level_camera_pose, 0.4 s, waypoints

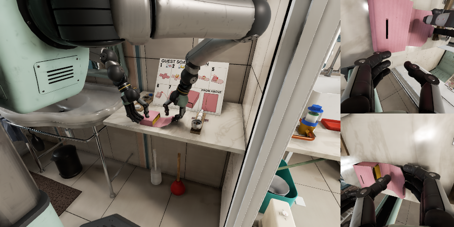R 7 424 746, -33 93 15, 88 36 -30, 27, tips 0 -23 145, 23 22 146, 0 22 147, -23 22 147. L -134 402 693, 49 84 -23, 80 -53 -27, 30, tips 0 25 145, 23 -22 147, 0 -23 146, -23 -23 147. Base. Camera 1326, 0 49 87, 100 0 0
R502606436467593515588536470027t500500500i500500500m500500500r500500500 L467601423549584477580447473030t500500500i500500500m500500500r500500500 B500500500

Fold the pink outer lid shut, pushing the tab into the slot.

R497600438462591517586541471029t500498500i500501500m500501500r500501500 L467602423549584476580446474030t500499500i500489503
